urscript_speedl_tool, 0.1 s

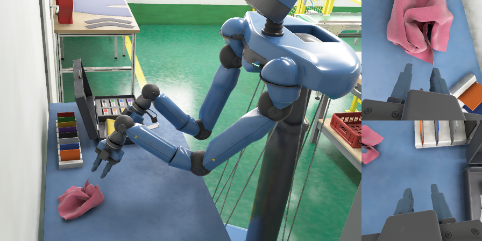R -180 971 1535, -53 82 -23, -40 0 92, 34. L -236 1023 1336, -41 91 -12, -85 -33 42, 34. Base. Camera 1102, 4 50 87, 100 -8 0

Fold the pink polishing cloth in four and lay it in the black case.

speedl(in_tool([0.000, 0.000, 0.000, 0.00, 0.00, 0.00]), a=5) # right
rq_move(164) # right
speedl(in_tool([0.006, 0.029, 0.037, 0.03, -0.20, -0.62]), a=5) # left
rq_move(162) # left
set_base([0.000, 0.000, 0.00])
